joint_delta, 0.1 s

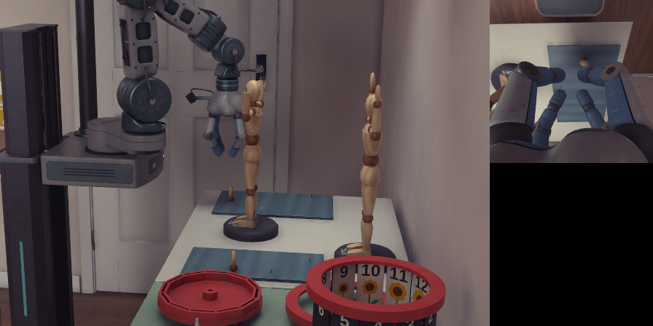R joints 46 -78 -11 141 0 50 -12, 368 3 165, 0 0 -100, 72 70 0, 32, tips 0 -25 157, 26 0 158, 0 25 158, -25 0 158. Torso joints 587. Base. Camera 620 -1902 631, -10 96 -25, 99 11 1

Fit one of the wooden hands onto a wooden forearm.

R551428633484480364528501i500500500m500500500r500500500 T501 B500500500
